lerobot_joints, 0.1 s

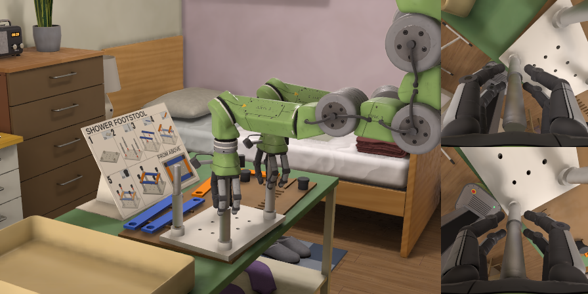R joints -1 -37 86 49 138 123 -173, 439 -187 136, -1 1 -100, 68 -74 -1, 32, tips 18 -24 147, 18 24 147, -18 24 146, -18 -24 147. L joints -19 -7 86 10 35 -109 173, 513 46 141, 0 0 -100, 47 -88 0, 32, tips 18 24 147, 18 -24 146, -18 -23 147, -18 24 147. Torso joints 829. Base. Camera 141 1481 741, 25 -93 -29, -97 -26 1
{"right_j1.pos": -1.5, "right_j2.pos": -36.6, "right_j3.pos": 85.9, "right_j4.pos": 49.2, "right_j5.pos": 138.1, "right_j6.pos": 122.5, "right_j7.pos": -173.4, "right_grip.pos": 25, "right_thumb_x.pos": 18.2, "right_thumb_y.pos": -23.7, "right_thumb_z.pos": 146.7, "right_index_x.pos": 18.4, "right_index_y.pos": 24.0, "right_index_z.pos": 146.7, "right_middle_x.pos": -18.4, "right_middle_y.pos": 23.9, "right_middle_z.pos": 146.4, "right_ring_x.pos": -18.4, "right_ring_y.pos": -23.8, "right_ring_z.pos": 146.6, "left_j1.pos": -19.3, "left_j2.pos": -6.5, "left_j3.pos": 85.7, "left_j4.pos": 10.2, "left_j5.pos": 34.9, "left_j6.pos": -108.8, "left_j7.pos": 172.6, "left_grip.pos": 25, "left_thumb_x.pos": 18.1, "left_thumb_y.pos": 23.6, "left_thumb_z.pos": 146.8, "left_index_x.pos": 18.4, "left_index_y.pos": -24.0, "left_index_z.pos": 146.4, "left_middle_x.pos": -18.4, "left_middle_y.pos": -23.3, "left_middle_z.pos": 146.8, "left_ring_x.pos": -18.4, "left_ring_y.pos": 23.7, "left_ring_z.pos": 146.6, "t1.pos": 829.1, "forward.pos": 0.0, "left.pos": 0.0, "turn_left.pos": 0.0}

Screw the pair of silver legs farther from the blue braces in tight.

{"right_j1.pos": -1.8, "right_j2.pos": -37.0, "right_j3.pos": 86.2, "right_j4.pos": 49.6, "right_j5.pos": 137.6, "right_j6.pos": 122.6, "right_j7.pos": -173.2, "right_grip.pos": 17, "right_thumb_x.pos": 18.2, "right_thumb_y.pos": -18.7, "right_thumb_z.pos": 146.7, "right_index_x.pos": 18.4, "right_index_y.pos": 19.1, "right_index_z.pos": 146.7, "right_middle_x.pos": -18.4, "right_middle_y.pos": 19.9, "right_middle_z.pos": 146.4, "right_ring_x.pos": -18.4, "right_ring_y.pos": -18.8, "right_ring_z.pos": 146.6, "left_j1.pos": -19.3, "left_j2.pos": -6.1, "left_j3.pos": 85.3, "left_j4.pos": 10.1, "left_j5.pos": 34.9, "left_j6.pos": -108.7, "left_j7.pos": 172.5, "left_grip.pos": 17, "left_thumb_x.pos": 18.1, "left_thumb_y.pos": 17.6, "left_thumb_z.pos": 146.9, "left_index_x.pos": 18.4, "left_index_y.pos": -19.0, "left_index_z.pos": 146.4, "left_middle_x.pos": -18.4, "left_middle_y.pos": -18.3, "left_middle_z.pos": 146.8, "left_ring_x.pos": -18.4, "left_ring_y.pos": 18.7, "left_ring_z.pos": 146.6, "t1.pos": 829.1, "forward.pos": 0.0, "left.pos": 0.1, "turn_left.pos": 0.0}
